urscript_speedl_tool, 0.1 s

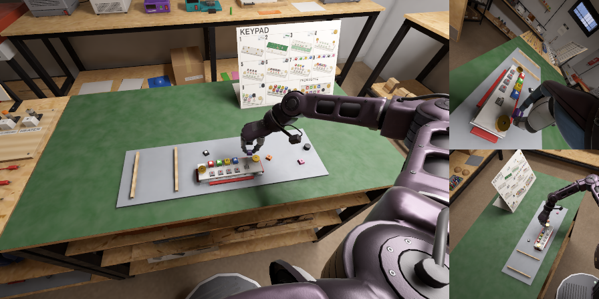R 77 492 385, -5 100 0, -100 -5 -1, 5, tips 12 25 105, 13 49 106, 6 37 55, -9 35 48, -18 34 44. Base. Head -24 52. Camera 559, 0 78 62, 100 0 0

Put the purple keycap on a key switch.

speedl(in_tool([0.113, 0.178, -0.001, 0.02, 0.09, -0.32]), a=5)
rq_move(255)
set_thumb([0.000, 0.000, 0.000])
set_index([0.000, 0.000, 0.000])
set_middle([0.000, 0.000, 0.000])
set_ring([0.000, 0.000, 0.000])
set_little([0.000, 0.000, 0.000])
set_base([0.000, 0.000, 0.00])
set_head([0.00, 0.00])
